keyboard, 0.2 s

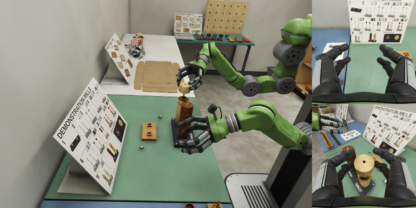R 155 423 880, -55 40 -73, -80 0 60, 42, tips 18 -29 147, 18 29 147, -18 32 147, -18 -32 147. L 114 465 549, -90 44 6, 7 0 100, 71, tips 18 44 147, 18 -43 147, -18 -43 147, -18 43 147. Base. Camera 1480, 2 52 85, 100 -5 0

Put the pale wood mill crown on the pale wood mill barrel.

R> f7 middle 0 -1 0 ring 0 1 -1
